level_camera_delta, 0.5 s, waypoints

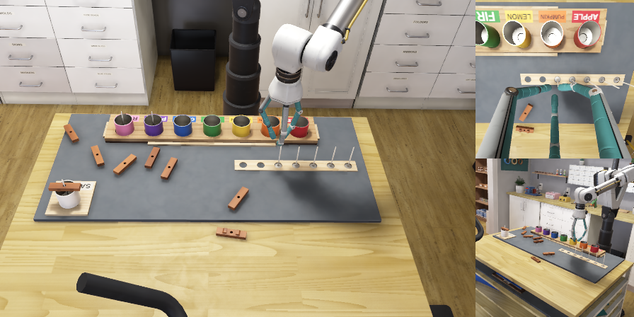R 141 836 880, 0 100 0, 88 0 -48, 17, tips 0 -15 200, 13 7 199, -13 7 200. Base. Camera 1818, 2 72 69, 100 -3 0

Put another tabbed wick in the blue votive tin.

R509509497500500500499t500499500i500500500m500500500 B500500500
